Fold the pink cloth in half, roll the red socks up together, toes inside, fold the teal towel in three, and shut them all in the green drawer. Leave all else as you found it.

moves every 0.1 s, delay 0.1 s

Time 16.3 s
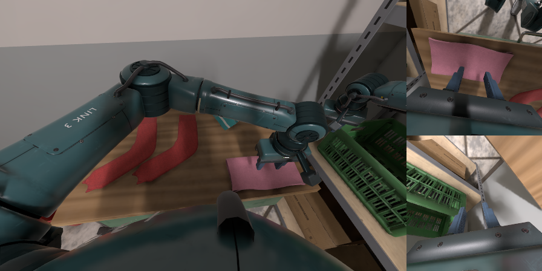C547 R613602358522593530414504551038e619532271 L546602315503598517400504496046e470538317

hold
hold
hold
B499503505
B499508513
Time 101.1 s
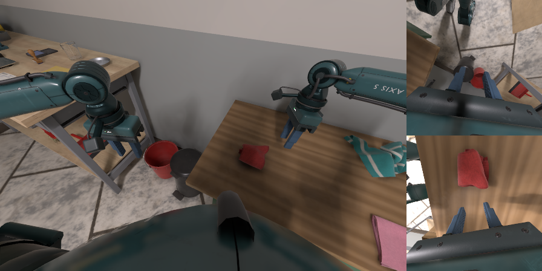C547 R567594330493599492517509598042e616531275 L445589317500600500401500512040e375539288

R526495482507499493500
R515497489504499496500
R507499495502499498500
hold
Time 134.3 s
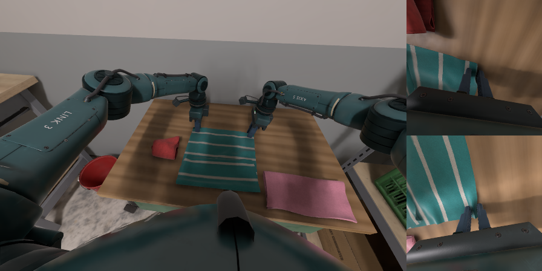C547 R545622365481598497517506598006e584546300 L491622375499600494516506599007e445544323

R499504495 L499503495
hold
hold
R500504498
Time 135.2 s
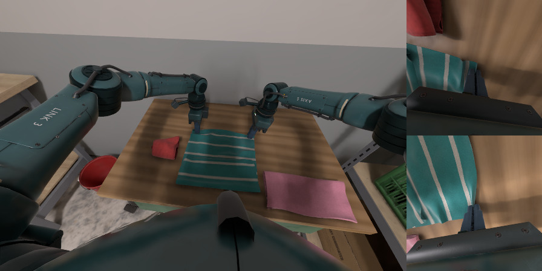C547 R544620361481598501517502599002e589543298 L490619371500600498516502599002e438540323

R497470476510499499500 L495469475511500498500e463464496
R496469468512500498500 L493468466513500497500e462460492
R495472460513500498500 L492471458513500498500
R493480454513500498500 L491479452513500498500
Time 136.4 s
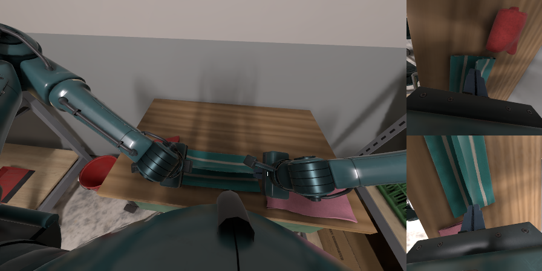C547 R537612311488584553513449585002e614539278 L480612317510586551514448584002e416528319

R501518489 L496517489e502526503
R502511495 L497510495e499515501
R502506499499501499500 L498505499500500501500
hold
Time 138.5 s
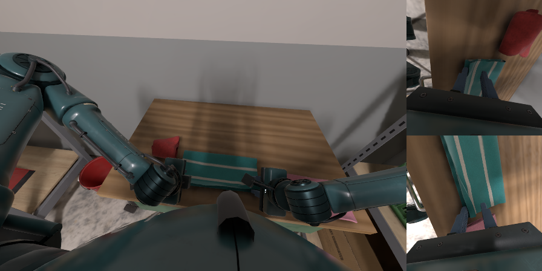C547 R537617307487583554514448584030e614544278 L480617314511585552514447584030e416536319

R501501500500500499500
R502502500500500498500 L498502500500499502500
R503502499500501498500 L496502499
R502500498499501498500 L497501497500499502500
R500497496497500499500 L498498495498499502500
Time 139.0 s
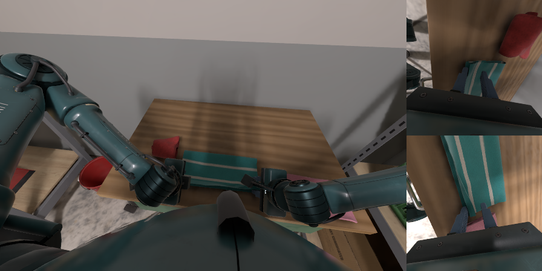C547 R538617307490584554514448584030e613544279 L479617313508585552514447584030e417536320

R499491494493500500500 L499491493493499502500
R501484493488501501500 L497484493488500503500
R506475494482502500500 L491476495482500504500
R512468496477503498500 L485470499478500504500
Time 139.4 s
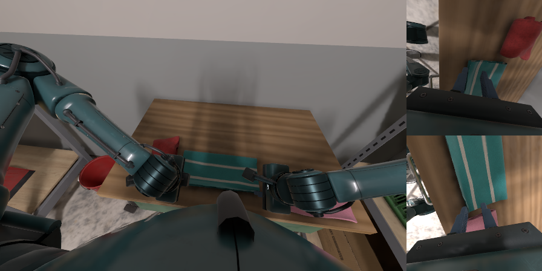C547 R539611304491592538514463592030e614535277 L477611311504593537515463592030e412528317

R519463499475504496500e505471489 L480465504477500504500
R523461501475503494500e505479490 L477464507477500503500
R520469501480502495500e501484495 L481471507481499502500
R513479501487501496500 L487480505487500502500
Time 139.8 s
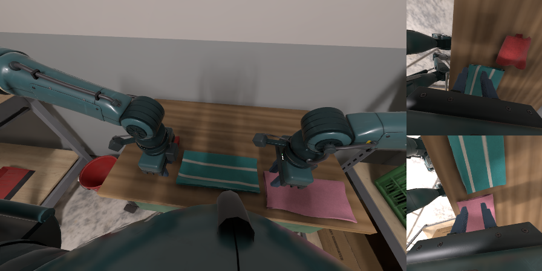C547 R547596304499600506516494599030e616525273 L468596313500600506515494599030e397518307

R507490500493500497500 L493490502494500501500
hold
R501500500
L500501500500500501500
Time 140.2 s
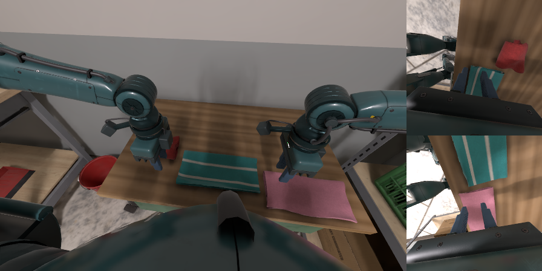C547 R549594304502600500516500599030e616523274 L467594314500600500515500599030e395517305

hold
hold
B499500500
B493497500
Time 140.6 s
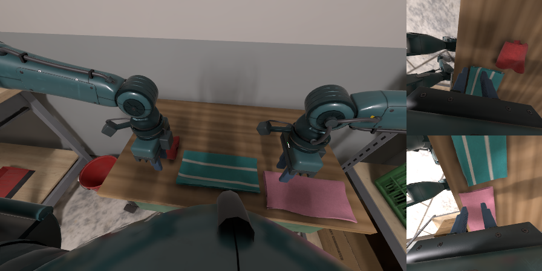C547 R549594304502600500516500599030e616523274 L467594314499600500515500599030e395517305

B481493500
B468488500
B457484500
B449480501
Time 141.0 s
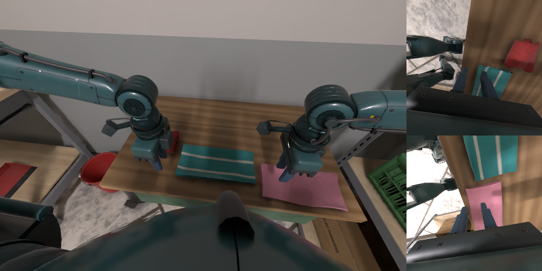C547 R549594304502600500516500599030e616523274 L467594313499600500515500599030e395517305

B444478501
B443479500
B445480500
B452482500
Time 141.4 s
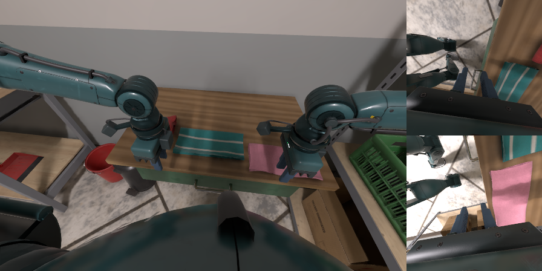C547 R549594304502600500516500599030e616523274 L467594314499600500515500599030e395517306

B462485500
B473490500
B487495500
hold
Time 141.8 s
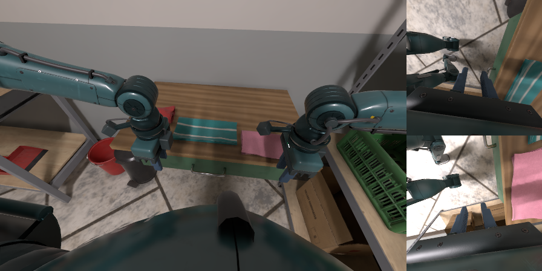C547 R549593304502600500516500599030e616523274 L466594314499600501515499599030e395517306

hold
hold
hold
R500500500
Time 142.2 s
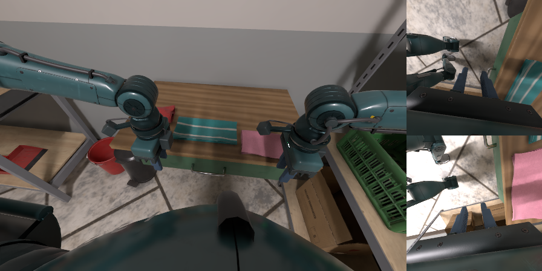C547 R549594304502600500516500599030e616523274 L467594314499600500515500599030e395517306

hold
hold
R499501500500500500497 L500500501500500500540
R495505502502500500500 L498501509500500500540
R489510505505500499500 L496502519500499500540
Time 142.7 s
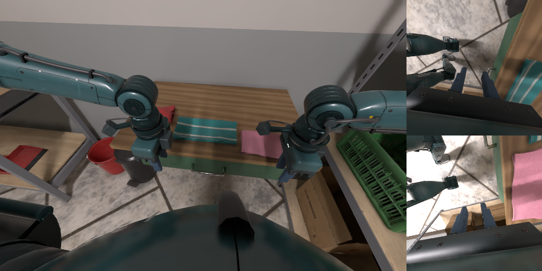C547 R548595304502600501516499599027e615524275 L466594315499600500515500599044e395518306

R480518509509500498500 L493503533501498500540
R472525512512499498500 L490504546501498499540
R468529514515499498500 L488505554501498499540e502505503
R467530515516499497500 L488505557502498500539e506504506
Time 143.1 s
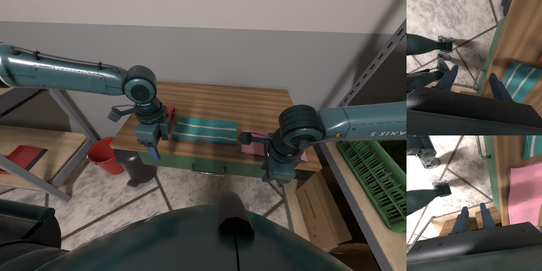C547 R538604309504598517515482597027e606527286 L462596333500600501512499599080e395520306

R466531515517499497500 L488505558502498500500e509505508
R465532515517499498500 L488505558502498499500e512507510
R465531516517499498500 L488505559502498499500e516507512
R466530516518499497500 L489505558502498500500
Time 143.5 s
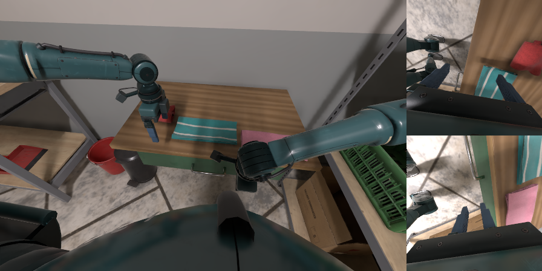C547 R522618315507591540513459590027e587537299 L457597358500600503509497600110e400523310

R465531516518499497500 L488506559502498500500
R465530516517499498500 L488505558502497499500
R467529515516499498500 L489505556
R469527514515499498500 L490505552502498499500
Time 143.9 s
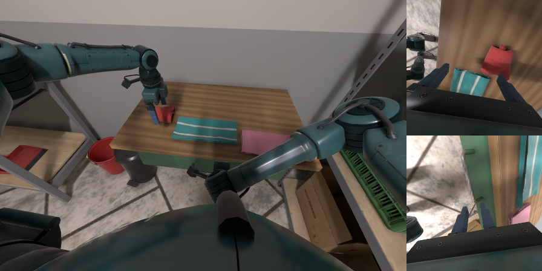C547 R507631321509578561511438578027e566552304 L452599383501600505506495600110e412530318

R477520511511499499500 L493504539
R485512508507500499500e478510499 L496502526502499500500
R494506504e488505499 L499500513
Re496501500
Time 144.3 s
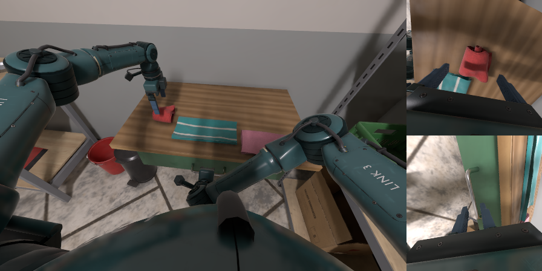C547 R499637325511571570510429570027e556559304 L449601395501600506504494600110e423535321

R500500500 L500500501
hold
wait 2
R501503503
R502507507
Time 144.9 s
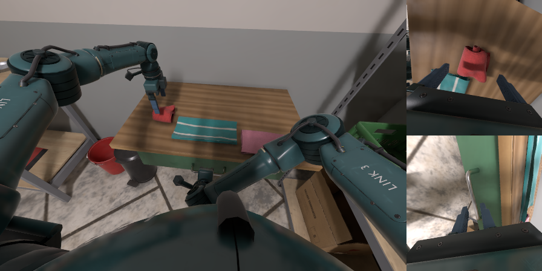C547 R499637325510571570510430570027e555558304 L449600395501600507504493600110e423535321

R502512511501500500500
R503515514
R503517516500499500500
R503516517
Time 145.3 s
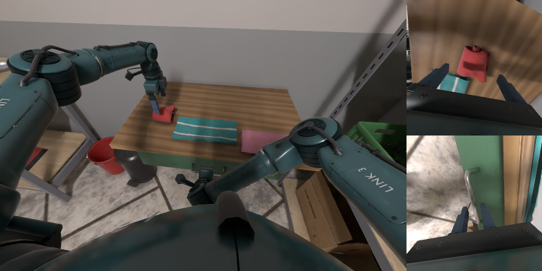C547 R500642330511570570510429570027e555561303 L449600395501600507504493600110e423535321

R502513513
R501509507
R500504503
hold
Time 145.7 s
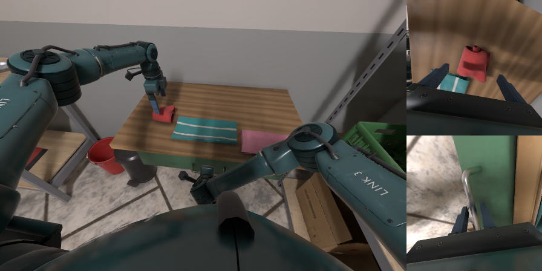C547 R501648335510571570510429570027e555563302 L449600395501600507504493600110e423535321

hold
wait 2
R501500500500500500480
hold
R500500500
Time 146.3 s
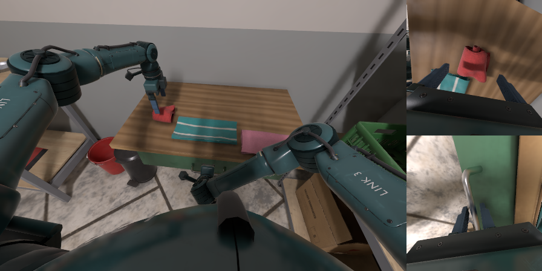C547 R501648335510571570510429570017e555563302 L449600395501600507504493600110e423535321

hold
hold
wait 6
R499501497499500500500
R498501492497500500500
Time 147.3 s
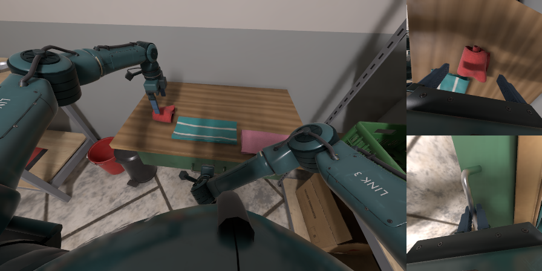C547 R501647335510571570511429570012e555563302 L449600395501600507504493600110e423535321

R497501482494500500500
R496502474492500501500 L500500500
R494502466489500501500
R493503459486500502500
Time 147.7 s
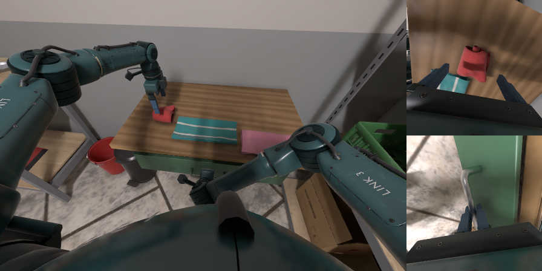C547 R500648325510578562512437577012e557563302 L449600395501600507504493600110e423535321

R492503454485500502500
R491503452484500503500
R491504451484500503500e500504498
R490504452484500503500
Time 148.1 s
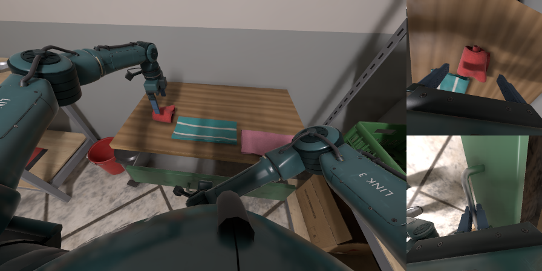C547 R497648306507589544513455588012e558565302 L449601395501600507504493600110e423535321

R490504452484500503500
R490504455485500503500
R491503461487501503500
R492503468489501503500
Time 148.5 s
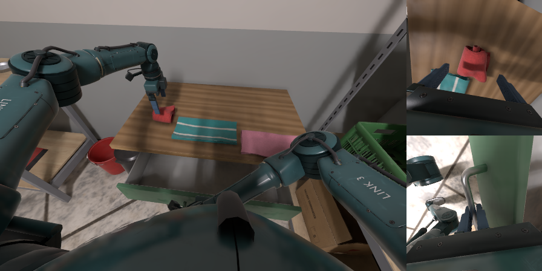C547 R495649288505597525514474596012e557568300 L449601395501600507504493600110e423535321

R493503478492501503500
R494502486495500502500
hold
R496502498
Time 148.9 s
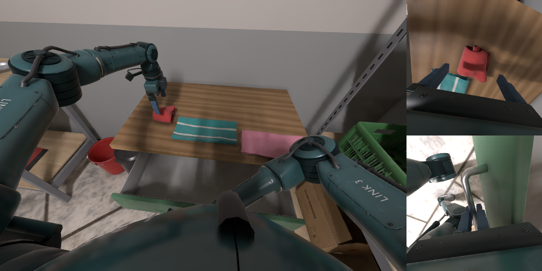C547 R494649282503598518514482597012e558570300 L449601395501600507504493600110e423535321

hold
hold
R500500500500500500500
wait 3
R499500500500500500532
